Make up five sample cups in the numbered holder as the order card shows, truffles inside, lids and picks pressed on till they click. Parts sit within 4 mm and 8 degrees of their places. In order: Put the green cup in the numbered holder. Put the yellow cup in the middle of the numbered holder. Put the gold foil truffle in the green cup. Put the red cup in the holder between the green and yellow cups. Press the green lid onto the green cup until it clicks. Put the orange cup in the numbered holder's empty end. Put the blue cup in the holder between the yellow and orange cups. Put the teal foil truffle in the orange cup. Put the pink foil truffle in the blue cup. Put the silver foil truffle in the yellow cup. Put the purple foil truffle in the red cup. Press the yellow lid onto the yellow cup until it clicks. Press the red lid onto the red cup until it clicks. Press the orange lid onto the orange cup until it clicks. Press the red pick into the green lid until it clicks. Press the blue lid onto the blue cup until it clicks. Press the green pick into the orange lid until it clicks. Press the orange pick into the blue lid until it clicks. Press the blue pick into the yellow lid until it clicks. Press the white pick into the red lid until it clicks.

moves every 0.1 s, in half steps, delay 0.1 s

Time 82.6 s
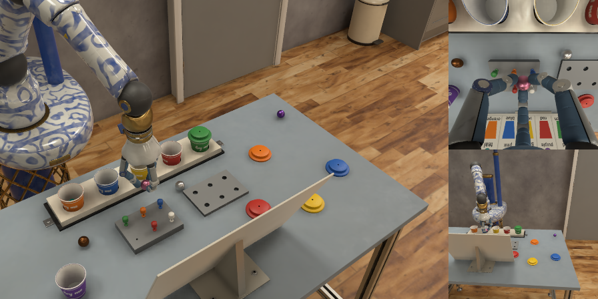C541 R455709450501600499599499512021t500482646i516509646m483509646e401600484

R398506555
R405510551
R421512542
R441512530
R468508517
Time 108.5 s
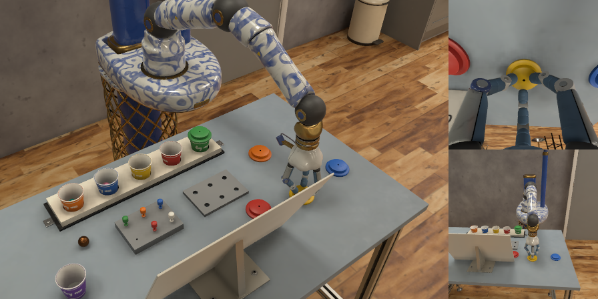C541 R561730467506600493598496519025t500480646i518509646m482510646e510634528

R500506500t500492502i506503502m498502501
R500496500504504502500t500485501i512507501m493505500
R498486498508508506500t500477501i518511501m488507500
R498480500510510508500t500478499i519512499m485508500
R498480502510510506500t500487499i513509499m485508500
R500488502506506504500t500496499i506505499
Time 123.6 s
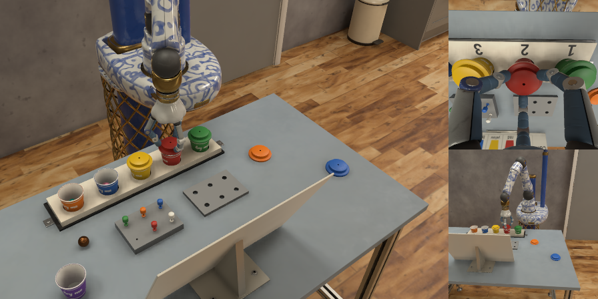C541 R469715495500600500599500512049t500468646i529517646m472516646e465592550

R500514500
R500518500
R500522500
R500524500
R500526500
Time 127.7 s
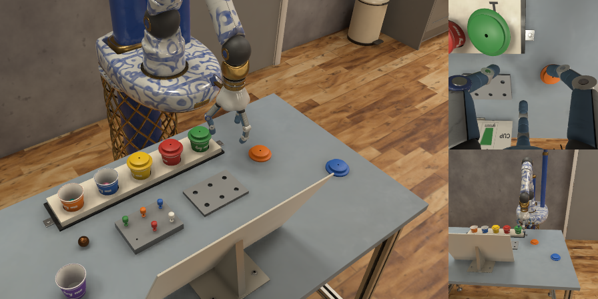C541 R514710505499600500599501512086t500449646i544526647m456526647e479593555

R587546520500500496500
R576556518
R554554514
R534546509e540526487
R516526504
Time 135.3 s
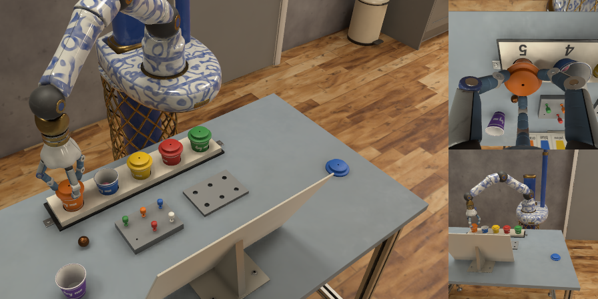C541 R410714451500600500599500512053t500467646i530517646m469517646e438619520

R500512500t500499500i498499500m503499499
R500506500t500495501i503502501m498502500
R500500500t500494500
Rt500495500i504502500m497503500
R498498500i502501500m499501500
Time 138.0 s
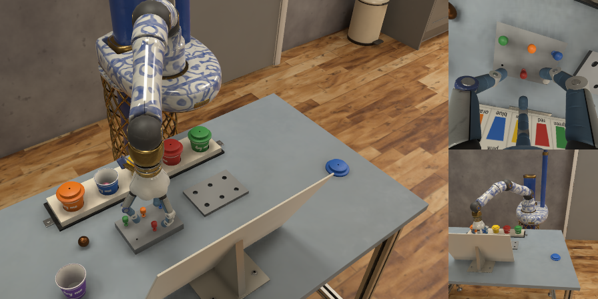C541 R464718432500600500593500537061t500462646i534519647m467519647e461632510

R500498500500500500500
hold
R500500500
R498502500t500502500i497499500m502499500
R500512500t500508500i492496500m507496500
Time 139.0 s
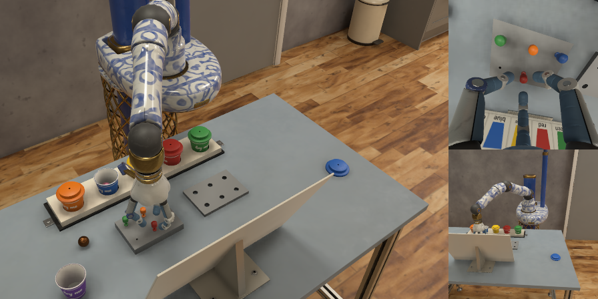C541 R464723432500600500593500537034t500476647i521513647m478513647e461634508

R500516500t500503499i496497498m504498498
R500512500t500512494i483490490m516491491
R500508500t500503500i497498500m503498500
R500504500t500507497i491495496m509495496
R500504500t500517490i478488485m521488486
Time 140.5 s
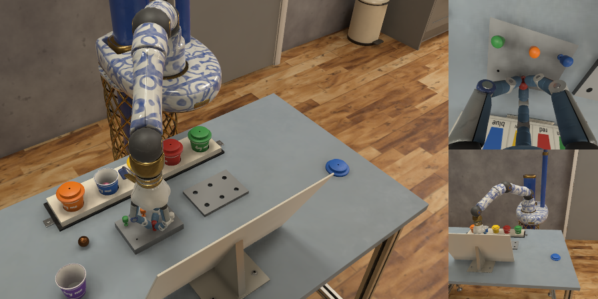C541 R464725432500600500593500537008t500489645i510505645m490507644e461635508

R515442544500504500500
R522442569500506500500i467483471m531481473
R528448587500508500500
R527456593502510500500
R529462597502510500500
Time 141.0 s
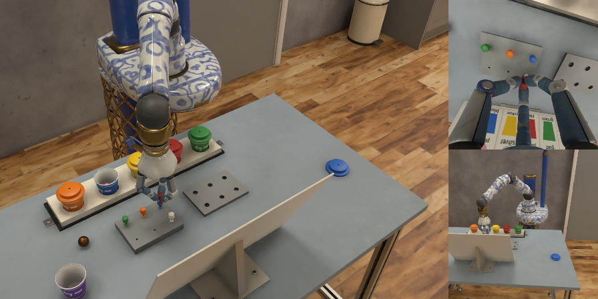C541 R468711445500600499594500533008t500489645i510505645m490507644e464616520

R531466599502510500500
R531472601504508500500
R531480601504508500500
R531486601502510500500
R531490601502510500500
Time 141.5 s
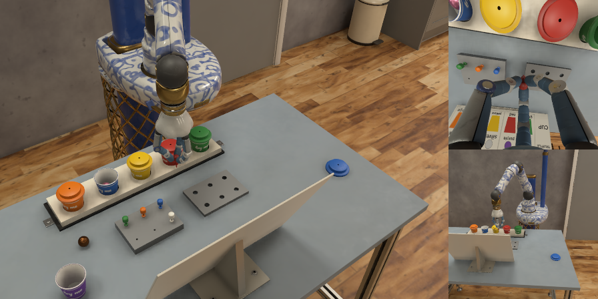C541 R476703471500600499597500525008t500489645i510505645m490507644e467598540

R533496603504510500500
R533502603504510500500
R531506601502510500500
R529510597502508500500i466483470m530480473
R524512579502506500500
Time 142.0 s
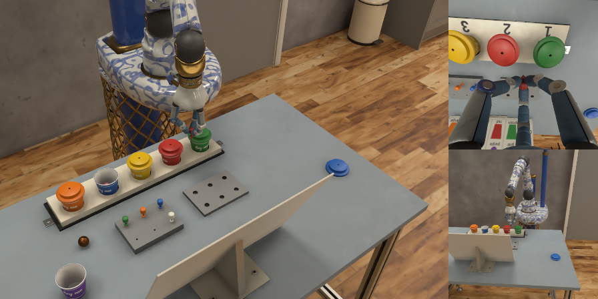C541 R485703497500600499599500516008t500489645i510505645m490507644e467589558

R518510557502506500500
R509506530
hold
R500500500
hold
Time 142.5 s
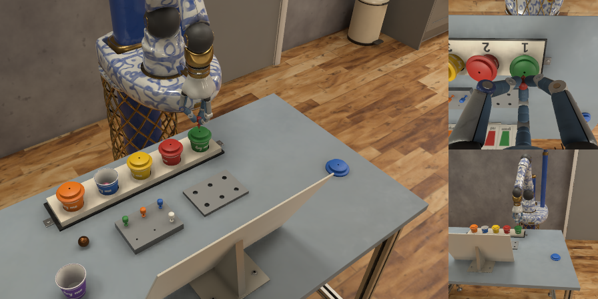C541 R489705510500600499599500512008t500489645i510505645m489507644e467587565

R502500500
R502506502
R504512504
R502514504
R500514502
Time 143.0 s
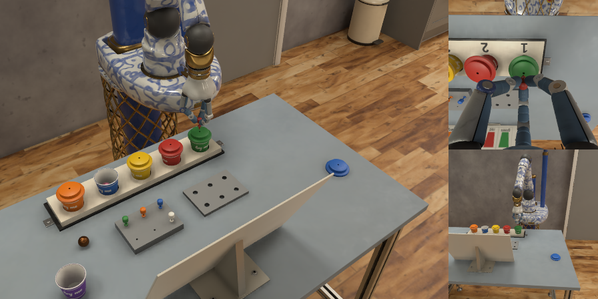C541 R489706511500600500599500512008t500489645i510505645m489507644e467587564

R500514500
R500516500
R500516500
R500514500i466484470
R500512500
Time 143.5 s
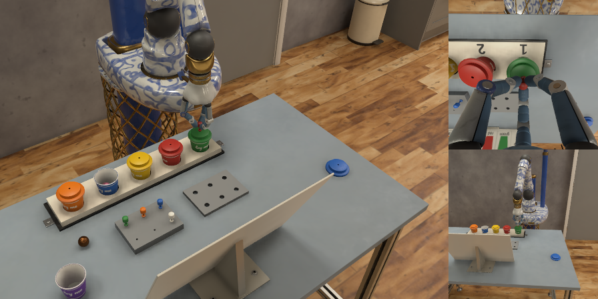C541 R489710511500600500599500512008t500489645i510505645m489507644e469588561

R500514500
R500514500
R500514500
Rt500525483i468482472m531481473
hold
R500506502
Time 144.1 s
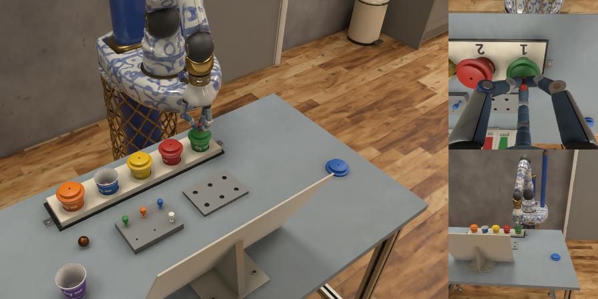C541 R489711511500600500599500512008t500489644i510505644m489507644e469588561

R500498502
R500494500
R500490500
R500490500
R500492500
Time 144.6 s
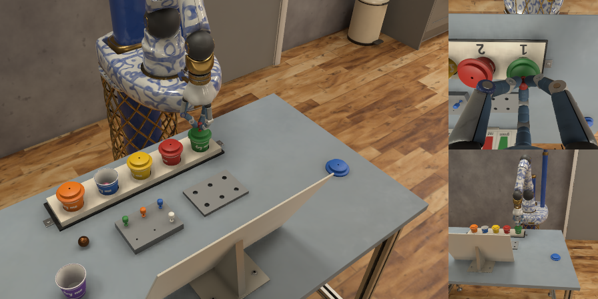C541 R489710511500600500599500512008t500489644i510505645m490507644e468588562

hold
hold
hold
R500506500t500514493i481490488m517489489
R500510498t500501500i499500500m501500500
R500508498t500499500i501500500m499500500
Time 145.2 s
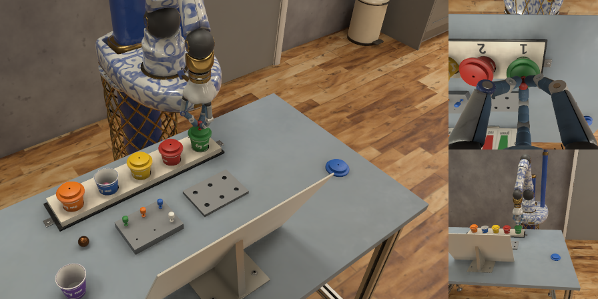C541 R489710511500600500599500512008t500488645i510505645m489507644e468588562

R500504500t500499499i501501499m499501499
R500502500t500498499i501501499m499500499
Rt500498499i501501499m498501499
Rt500494501i505504501m495502501
Rt500494501i506504501m494503501
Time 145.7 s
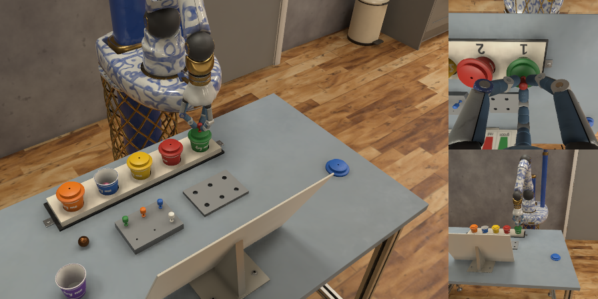C541 R489711510500600500599500512014t500485645i513507645m487508644e469588561

R500496500t500494502m495502502
R502478500t500491501i508505501m492504501
R508458500t500487501i512507501m488506501
R538454495t500483501i515509501m485509501
R574462488t500482500i516509500m484510500
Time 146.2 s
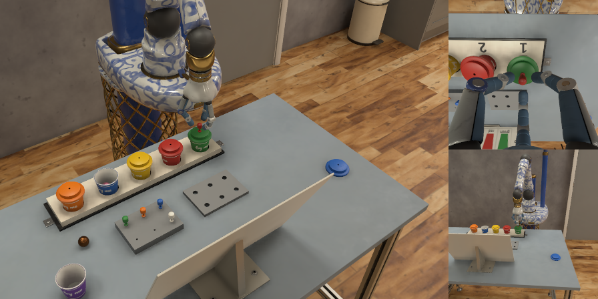C541 R490706511500600500599500512038t500473646i523513646m477513646e468587564

R598478485t500482500i516509500m483510500
R604490487i512507500
R606498487m493504500
R608502485
R608508485
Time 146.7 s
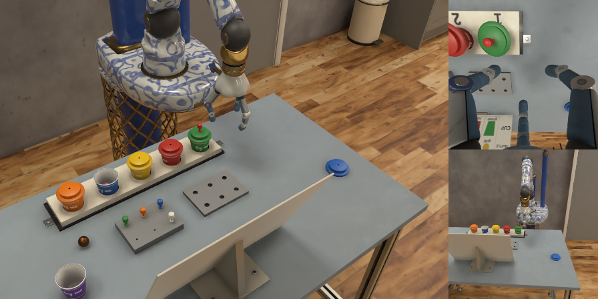C541 R514701507499600500599501512084t500450647i543525647m457525647e476590559

R606514487
R604522487
R602528485
R602532485
R600534487
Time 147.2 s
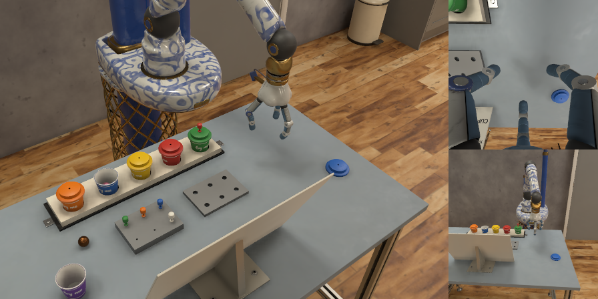C541 R542705503499600500599501512086t500450647i544525647m456526647e492600549

R600538487
R600540485
R598542485
R598542485500500496500
R596542485
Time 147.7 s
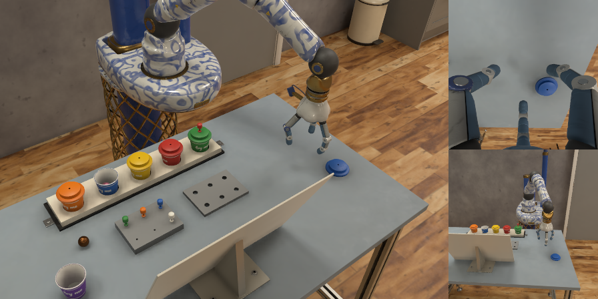C541 R569715499498600500599502512086t500450647i544525647m456526647e510618542

R592542485
R576536488
R556528492
R528516493
R510506496498500498500
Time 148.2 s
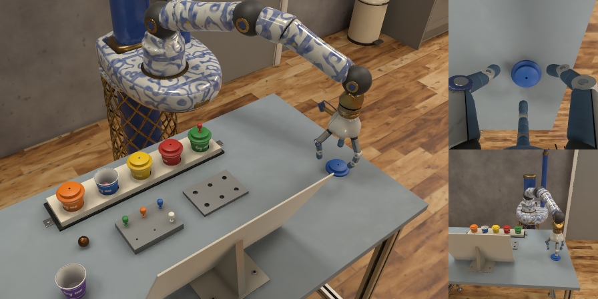C541 R590724496499600501599501512086t500450647i544525647m456526647e524644539

hold
hold
R500516498t500503500i498499500m502498500
R500532498t500508500i493496500m507496500
R502534500t500512500i490494500m510494500
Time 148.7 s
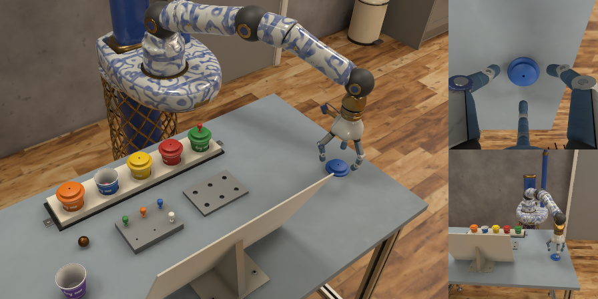C541 R591726495500600500599500512085t500450647i544525647m456525647e525646539

R500528500t500512500i490494500m510494500
R500520500t500512500i489494500m510494500
R500514500t500506500i490494500m510494500
R500506500t500506500i495497500m504498500
Rt500502499i498499499
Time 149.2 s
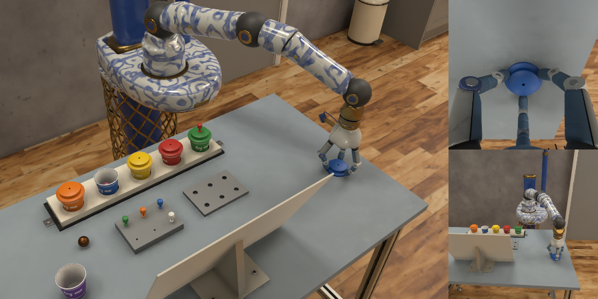C541 R592733495500600500599500512054t500466647i531518647m469518647e526650538

Rt500506498i494497498m506497498
Rt500508497i489494496m510494496
Rt500510497i487493496m512493496
hold
R498500500
R490482498
R474460495
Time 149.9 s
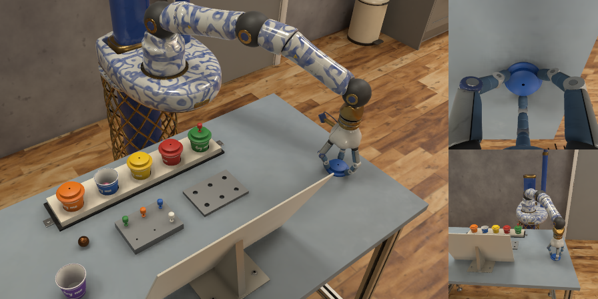C541 R591733495500600500599500512053t500468646i530518647m469517647e526650538

R444448488
R416450482
R399456477
R395460477
R393464477
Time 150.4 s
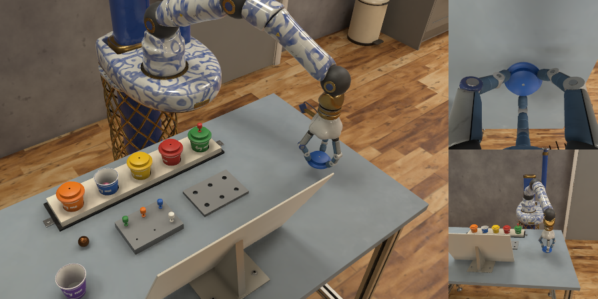C541 R572721491501600500599499512053t500468646i530518647m469517647e515629537

R391468477
R389472477
R389474477
R391476475
R391478475e448462507
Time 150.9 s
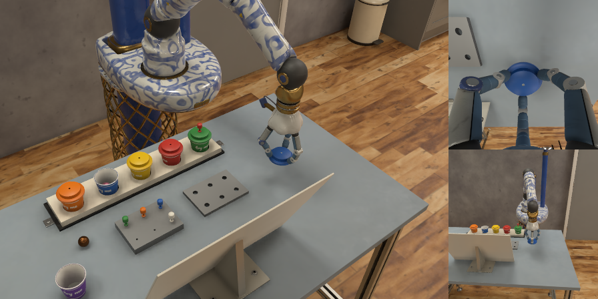C541 R543713486501600500599499512053t500468646i530518647m469517647e497611537

R389480475
R389482475
R389484475500500502500
R389486475
R389488475
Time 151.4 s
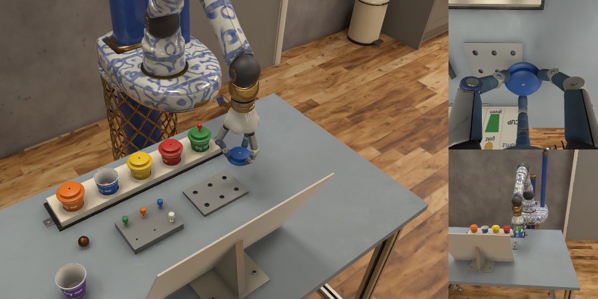C541 R514709479501600500599499512053t500468646i530518647m469517647e482602539

R389492475
R389494475
R389496477
R389498477
R389500475
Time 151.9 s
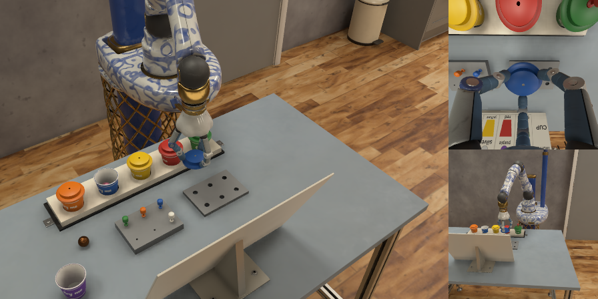C541 R484707473501600500599499512053t500468646i530518647m469517647e469599538

R387502475
R387502475500500502500
R389504475
R389506477
R389508477
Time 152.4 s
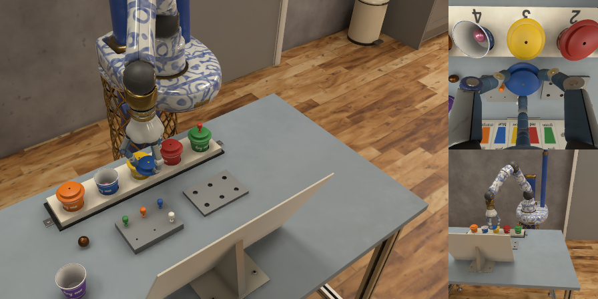C541 R455708467501600500599499512053t500468646i530518647m469517647e457600535

R393510477
R411510479
R434508486
R466504493
R488500498
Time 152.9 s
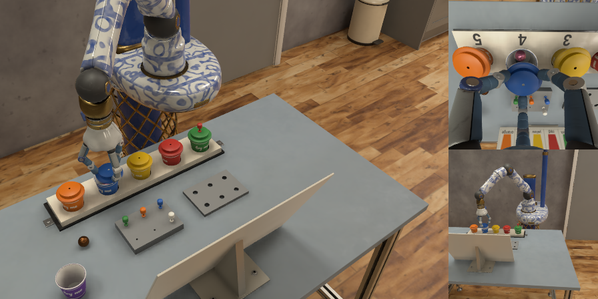C541 R432710462501600500599499512053t500468646i530518647m469517647e446605530

hold
hold
R496508512
R489518524
R489520522
R494516512
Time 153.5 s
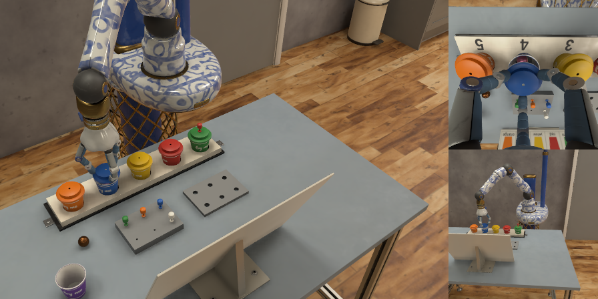C541 R430712465500600500599500512053t500468646i530518647m469517647e445605531

R498514504
R500512502
R500512502
R500516500
R500518500
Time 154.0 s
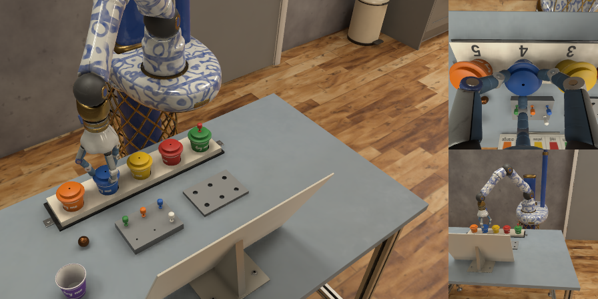C541 R429716466500600500599500512053t500468646i530518647m469517647e445606530

R500522500
R500526500
R500526500
R500526500
hold
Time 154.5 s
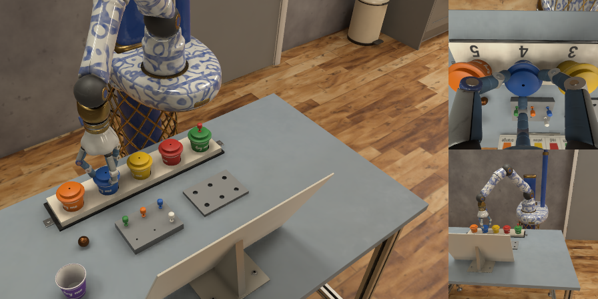C541 R429717466500600499599500512053t500468646i530519646m468517646e444606530

R500516500
R500506500
R500494500
R500486500
R500484500
